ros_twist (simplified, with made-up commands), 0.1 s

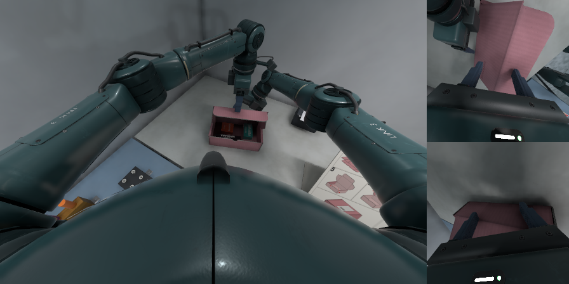R 606 -138 56, -10 44 -89, -12 -90 -43, 90. L 523 -93 209, -4 -1 -100, -99 14 4, 64. Base. Head 0 56. Camera 100 0 569, 56 0 -83, 0 -100 0

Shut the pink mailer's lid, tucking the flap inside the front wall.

right_twist: {linear: {x: 0.000, y: 0.000, z: 0.000}, angular: {x: 0.00, y: 0.00, z: 0.00}}
right_gripper: {position: 0.090}
left_twist: {linear: {x: -0.041, y: 0.008, z: -0.066}, angular: {x: 0.02, y: 0.02, z: -0.01}}
left_gripper: {position: 0.064}
cmd_vel: {linear: {x: 0.000, y: 0.000}, angular: {z: 0.00}}
head: {pan: 0.00, tilt: 0.00}
